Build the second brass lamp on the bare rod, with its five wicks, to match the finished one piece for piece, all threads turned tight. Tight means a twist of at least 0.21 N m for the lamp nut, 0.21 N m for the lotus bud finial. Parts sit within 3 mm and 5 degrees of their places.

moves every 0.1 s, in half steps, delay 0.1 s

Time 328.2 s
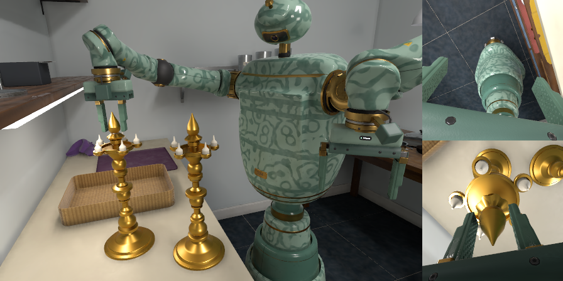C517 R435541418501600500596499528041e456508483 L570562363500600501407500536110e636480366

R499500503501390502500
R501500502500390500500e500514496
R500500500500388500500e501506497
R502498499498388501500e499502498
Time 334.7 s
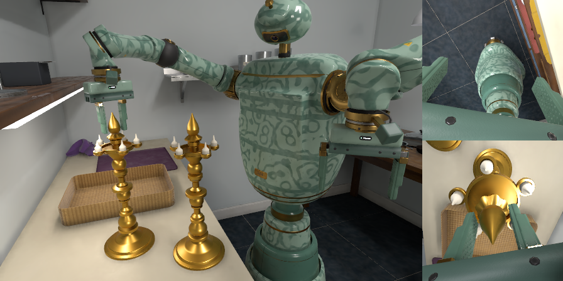C517 R434541418500600500425500434041e461490485 L570562363500600500407500536110e636480366

R500500500
R502500499500468500500
R503502501500424500500
R501502502500396500500
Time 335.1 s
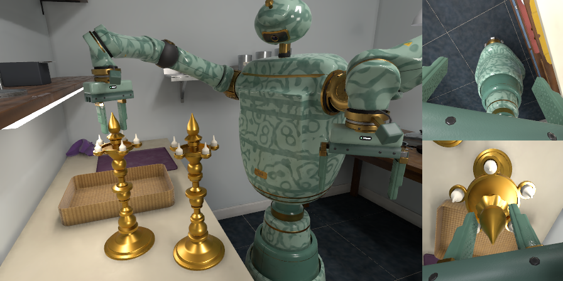C517 R435542418500600500444500417041e460492486 L570562363500600501407500536110e636480366

R500502500500390500500
R500500500500388500500
R501498502500388500500
R501498502500388500500
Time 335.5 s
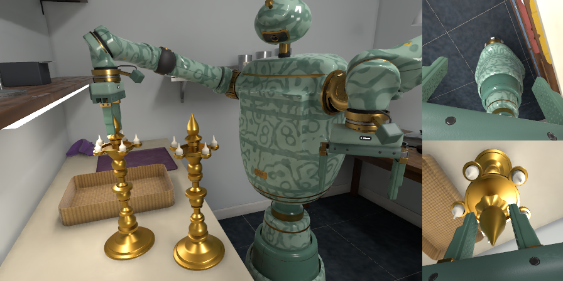C517 R435542418500600500523500403041e458498486 L570562363500600501407500536110e637480366

R500500500500390500500
R500500500500390500500
R502500499500390500500
R502500499500388500500
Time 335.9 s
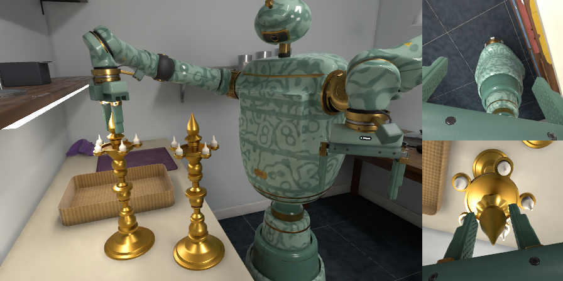C517 R435542418500600500591499459041e456504485 L570562363500600501407500536110e637480366

R501500502500388500500
R501500502500388500500
R500498500500390500500
R500498500499390503500
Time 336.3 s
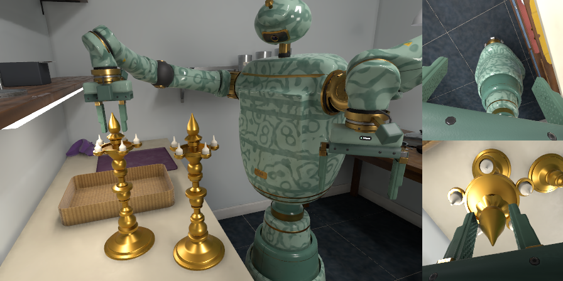C517 R435542418501600500596499529041e456509483 L570562363500600501407500536110e637480366

R501500502499388503500
R501500502500388500500e500510496
R500500500500390500500e501500497
R502500499500388500500e501498497
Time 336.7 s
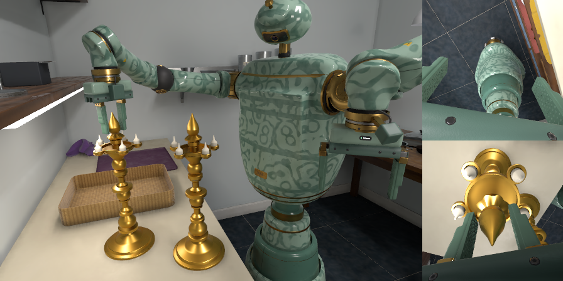C517 R434542418500600500544500590041e456512482 L570562363500600501407500536110e636480366

R502498499500388500500e502500499
R501498502500388500500e501500502
R501500502498388501500e498500505
R500500500498390501500e499500503
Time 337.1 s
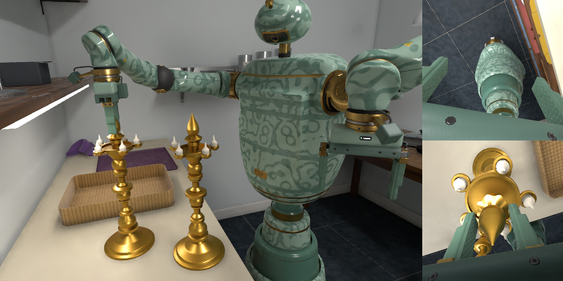C517 R435542418500600500463500593041e456512482 L570562363500600501407500536110e637480366

R500498500500390500500e502500499
R500498500500388500500e501500497
R500498500498388501500e499500503
R501500502498406501500
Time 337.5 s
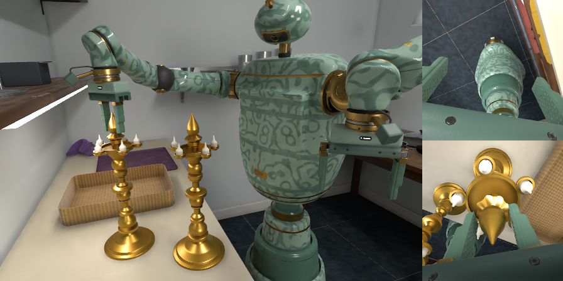C517 R435542418500600500407500537041e456512482 L570562363500600501407500536110e636480366

R501500502500436500500e500500500
R501500502500464500500
hold
R501500502500498500500
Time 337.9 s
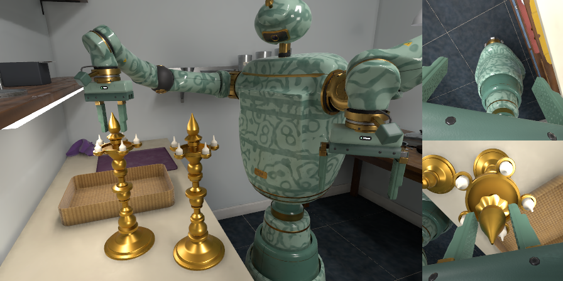C517 R435542418500600500400500505041e456512483 L570562363500600501407500536110e636480366

R500500500500500500460
hold
hold
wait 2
R500498500500528500500
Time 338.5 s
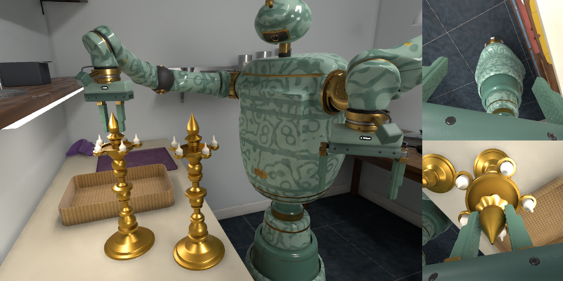C517 R435542418500600500400500505031e456512482 L570562363500600501407500536110e636480366

R500500500500570500500
R500500500500598500500
R500500500502606499500
R500500500502606499500
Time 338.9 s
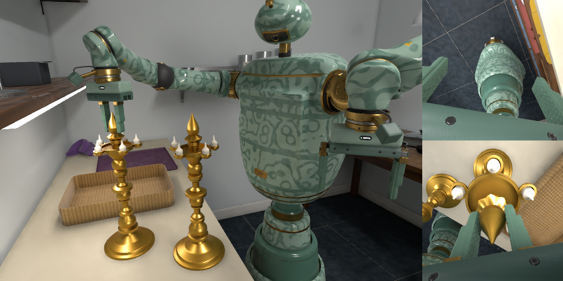C517 R435542418500600500422500563031e456508484 L570562363500600500407500536110e636480366

R500500500500606500500
R500500500500606500500
R500500500500606500500
R500500500502606499500
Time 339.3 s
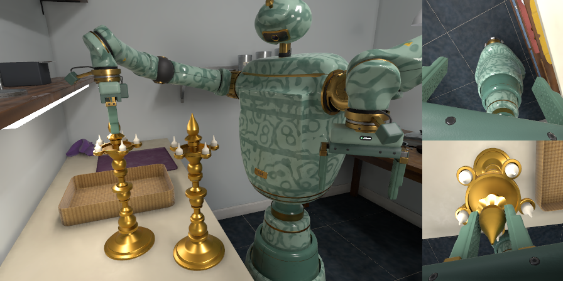C517 R435542418500600500489500599031e457503485 L570562363500600501407500536110e636480366

R501500502502606499500e510466503
R501500502502606499500
R501500502503606501500
R501500502502606499500
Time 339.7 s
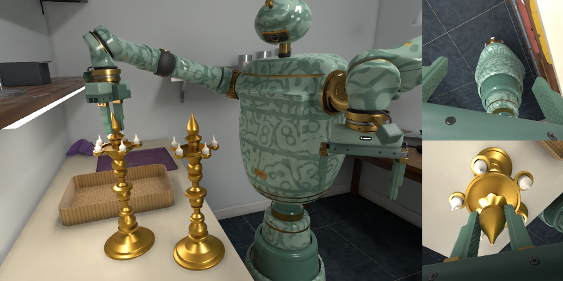C517 R435542418500600499562500578031e458496486 L570562363500600501407500536110e636480366

R501500502502606499500
R501500502502606499500e505492496
R501500502502606499500e502500499
R501500502500606500500e499500498
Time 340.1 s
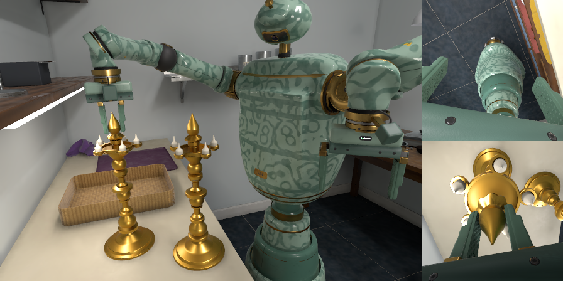C517 R435542418500600500599500511031e460494485 L570562363500600501407500536110e636480366

R501500502500608500500e501498504
R501500502500608500500e500502504
R501500502500606500500e498504501
R503500501500606500500e500500500
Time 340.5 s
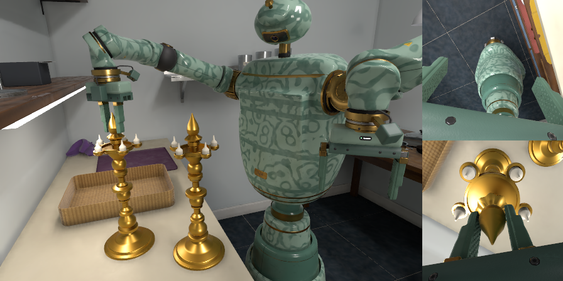C517 R434542418500600500584500445031e460494485 L570562363500600501407500536110e636480366

R503500501500606500500e501498504
R503500501500606500500e501498502
R503500501500606500500e500502504
R503500501500606500500
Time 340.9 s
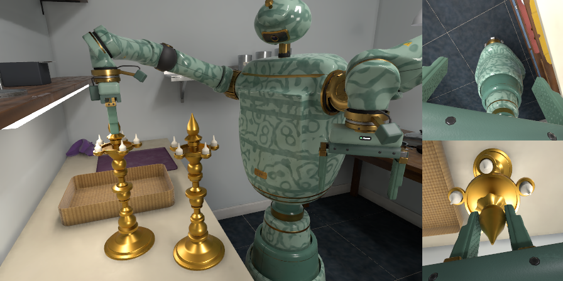C517 R434542418500600500521500402031e460494486 L570562363500600500407500536110e636480366

R503500501500606500500e500500500
R503502501500606500500
R503502501500606500500
R503502501500580500500
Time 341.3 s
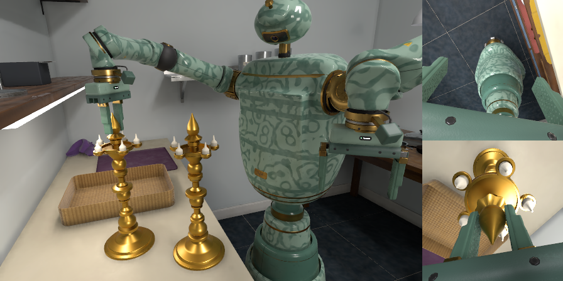C517 R434542418500600500446500416031e461492485 L570562363500600501407500536110e636480367

R503502501500538500500
hold
hold
R501498502500500500500
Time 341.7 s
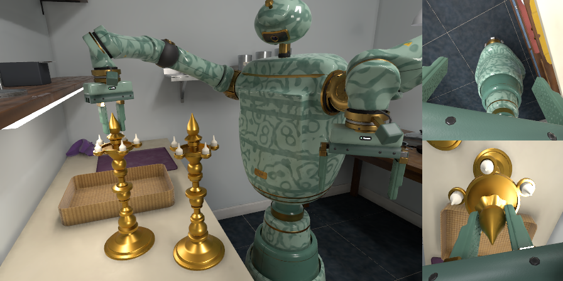C517 R434542418500600500425500434031e461490485 L570562363500600501407500536110e636480366

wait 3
R501498502500498500510
hold
R500500500500500500500
R500500500
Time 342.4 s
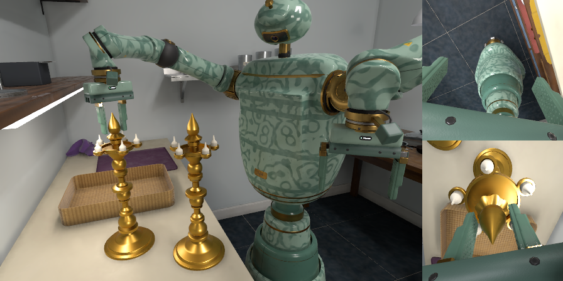C517 R434542418500600500425500433041e461491485 L570562363500600500407500536110e636480367

R502500499500494500500
R503500501500458500500
R503500501500416500500
R502500499500394500500
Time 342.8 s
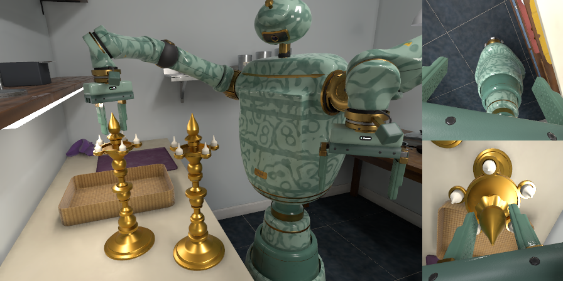C517 R435542418500600500441500420041e460493486 L570562363500600501407500536110e636480367

R500500500500388500500
R501500502500388500500
R501500502500388500500
R500500500500388500500
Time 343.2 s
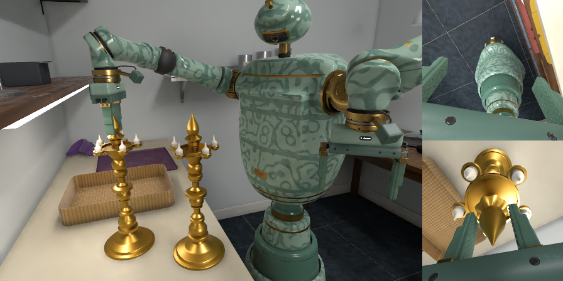C517 R435542418500600500518500402041e458499486 L570562363500600501407500536110e637480367

R500500500500388500500
R500500500500390500500
R501500502500390500500
R503498501500388500500
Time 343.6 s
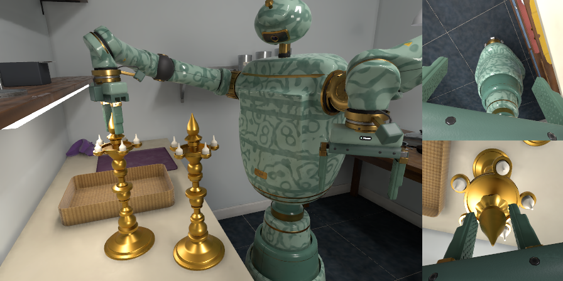C517 R435542418500600500584500446041e456504485 L570562363500600501407500536110e637480367

R500498500500388500500
R500500500500390500500
R502500499500390500500
R501500502501388502500
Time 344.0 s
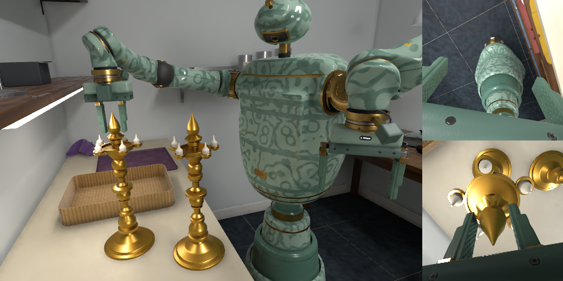C517 R435542418501600500597499526041e456510483 L570562363500600501407500536110e636480367

R501500502501388502500
R501500502500390500500e500508496
R500498500500390500500e501498497
R500498500498388501500e499494503
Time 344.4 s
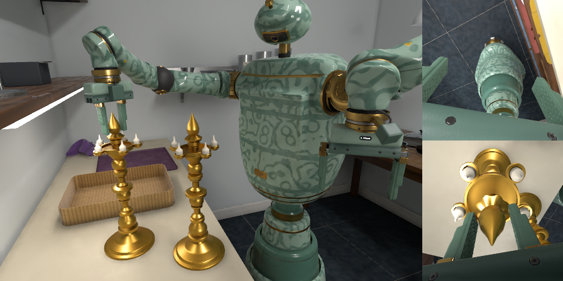C517 R435542418500600500547499588041e456512482 L570562363500600501407500536110e636480366

R502500499498388501500e498498501
R501500502500388500500e500502500
R501498502500388500500e501502502
R500498500500390500500e501500497
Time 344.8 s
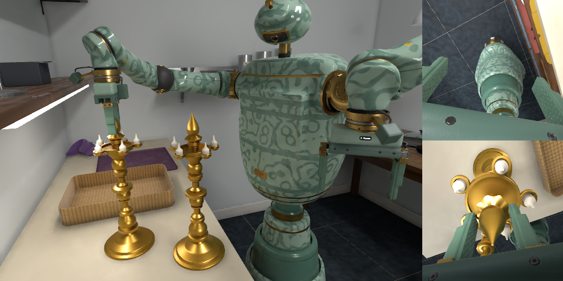C517 R435542418500600500458500591041e456512482 L570562363500600500407500536110e636480366

R500500500500390500500e501502497
R500500500498388501500e498502501
R501500502498392501500e497500503
R501498502500414500500
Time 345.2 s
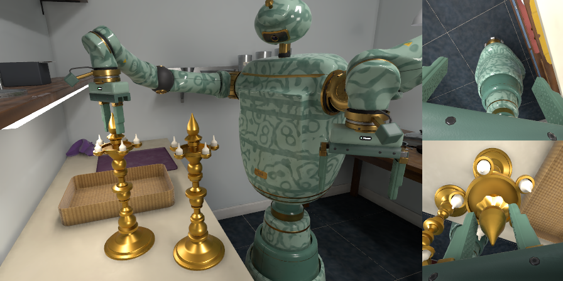C517 R435542418500600500409500541041e456512483 L570562363500600501407500536110e636480366

R503498501500444500500
R502500499500472500500
R500500500500490500500
hold
